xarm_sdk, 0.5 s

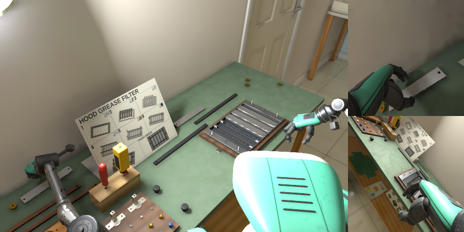R 469 -406 152, 0 0 -100, 63 78 0, 40, tips 14 20 124, 24 74 126, 7 75 125, -10 40 66, -21 40 59. L 677 589 45, 5 4 -100, -85 -52 -6, 49, tips 15 -15 124, 24 -79 125, 6 -79 125, -10 -40 66, -22 -39 59. Base. Camera -228 368 991, 74 -26 -62, -32 -95 1
right.set_servo_cartesian([469.1, -405.5, 152.0, -179.8, 0.1, 140.9])
right.set_gripper_position(355)
right.move_thumb(14.5, 19.5, 124.4)
right.move_index(23.7, 74.4, 125.8)
right.move_middle(6.7, 74.7, 125.0)
right.move_ring(-9.8, 40.0, 65.9)
right.move_little(-21.1, 39.6, 59.0)
left.set_servo_cartesian([676.7, 589.0, 44.8, -176.6, 0.3, -58.3])
left.set_gripper_position(435)
left.move_thumb(14.9, -14.5, 124.3)
left.move_index(23.7, -78.7, 125.5)
left.move_middle(6.2, -78.7, 125.5)
left.move_ring(-10.0, -40.0, 65.9)
left.move_little(-21.6, -38.7, 59.3)
base.move(0.0, 0.0, 0.0)

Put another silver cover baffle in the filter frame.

right.move_thumb(14.6, 20.0, 124.4)
right.move_index(23.6, 74.1, 125.8)
right.move_middle(6.7, 74.8, 124.9)
right.move_ring(-9.8, 40.0, 65.6)
right.move_little(-21.8, 39.6, 58.5)
left.set_servo_cartesian([678.2, 589.3, 35.6, -176.6, 0.3, -58.3])
left.set_gripper_position(434)
left.move_thumb(14.9, -14.4, 124.3)
left.move_middle(6.1, -78.1, 125.4)
left.move_ring(-10.1, -40.0, 65.8)
left.move_little(-21.3, -38.6, 59.3)
